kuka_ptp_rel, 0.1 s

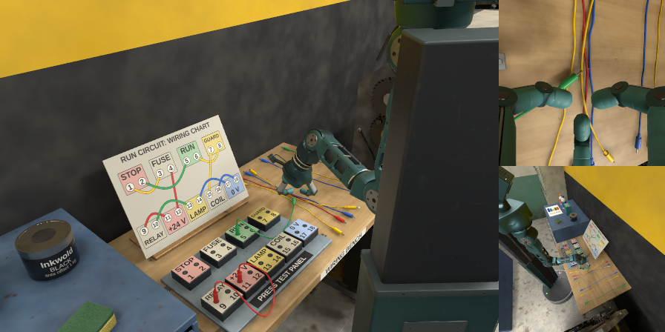R joints -29 -1 106 24 -80 87, 424 194 65, 50 -5 -87, 34 -91 25, 24, tips 0 -20 137, 17 10 136, -17 10 136. Torso joints 775. Base. Camera -655 310 757, 87 3 -48, 1 -100 -4

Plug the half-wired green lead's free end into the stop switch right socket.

PTP_REL {A1 0.75, A2 0.57, A3 -2.65, A4 1.07, A5 0.94, A6 -2.90}
GRIP(23.4)
